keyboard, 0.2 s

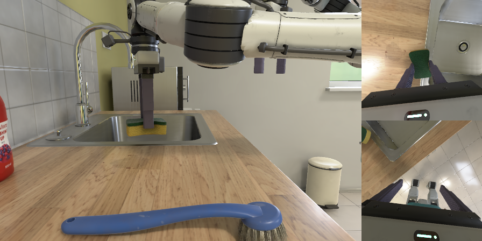R 257 -19 706, 0 100 0, 71 0 71, 128. L -86 110 600, 0 100 0, -26 0 97, 47. Camera 1085, 0 18 98, 100 1 0

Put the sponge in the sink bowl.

L> a4 s42 x1
